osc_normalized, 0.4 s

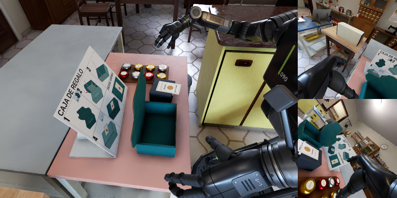R 432 -452 201, 57 12 -82, 57 66 49, 96, tips 15 -12 123, 23 106 124, 6 106 125, -10 40 66, -22 39 60. L 439 246 337, 33 -65 -68, -76 -61 21, 96, tips 15 12 123, 21 -106 124, 4 -106 125, -13 -107 122, -28 -104 102. Base. Camera 523 415 687, -1 -70 -71, -100 3 -2

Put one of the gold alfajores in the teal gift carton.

[0.026, 0.101, -0.243, -0.004, 0.431, 0.004, -0.49, 0.002, 0.107, 0.006, 0.005, -0.118, 0.008, 0.003, -0.102, 0.000, 0.000, 0.000, 0.000, 0.000, 0.000, 0.000, 0.000, -0.001, 0.000, 0.000, 0.000, 0.000, -1.00, 0.000, 0.000, 0.000, 0.000, 0.000, 0.000, 0.000, 0.000, 0.000, 0.000, 0.000, 0.000, 0.000, 0.000, 0.000, 0.000, 0.000, 0.000]
